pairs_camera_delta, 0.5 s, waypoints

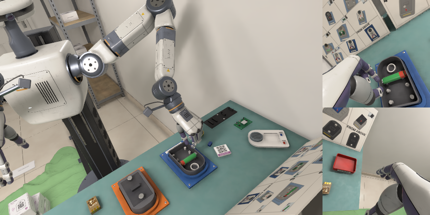R -381 141 539, 17 79 59, 16 57 -81, 96, tips 15 -12 123, 21 106 124, 4 106 125, -13 107 122, -28 104 102. L 104 132 743, 17 79 59, -68 -33 65, 4, tips 15 -32 123, 16 -59 125, 7 -44 72, -10 -40 64, -22 -40 57. Base. Camera 631, -17 -79 -59

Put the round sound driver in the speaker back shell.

R: position x=+1 y=+0 z=+0 rotation rx=-0.1 ry=+0.0 rz=+0.0 | L: position x=+46 y=-58 z=+82 rotation rx=-6.2 ry=-28.4 rz=-21.1 grip=+38 thumb thumb_x=+0 thumb_y=+24 thumb_z=+0 index index_x=-1 index_y=-27 index_z=+1 middle middle_x=+0 middle_y=+0 middle_z=+2 ring ring_x=+0 ring_y=+0 ring_z=+2 little little_x=+1 little_y=+1 little_z=+3 | base forward=+0 left=+0 turn_left=+0.0
